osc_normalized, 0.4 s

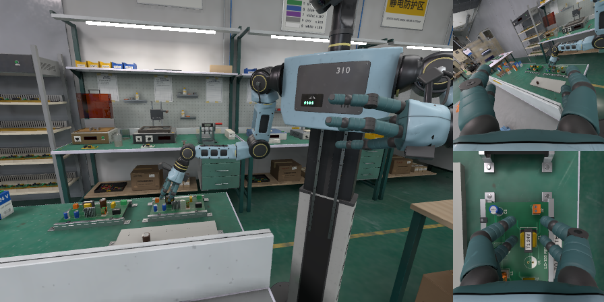R 314 -568 66, 35 -30 -89, -64 -77 0, 36, tips 19 -27 131, 19 26 131, -19 27 131, -19 -27 131. L 404 100 453, 6 -100 -7, -90 -2 -43, 112, tips 19 66 131, 19 -66 131, -19 -66 131, -19 66 131. Base. Camera 826 175 500, -76 -60 -25, -62 78 2

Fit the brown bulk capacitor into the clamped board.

[0.168, 0.122, 0.158, -0.004, -0.008, 0.144, 0.34, 0.000, 0.000, 0.000, 0.000, 0.000, 0.000, 0.000, 0.000, 0.000, 0.000, 0.000, 0.000, 0.000, 0.000, 0.000, 0.000, 0.000, 0.000, -1.00, 0.000, 0.000, 0.000, 0.000, 0.000, 0.000, 0.000, 0.000, 0.000, 0.000, 0.000, 0.000, 0.000, 0.000, 0.000]
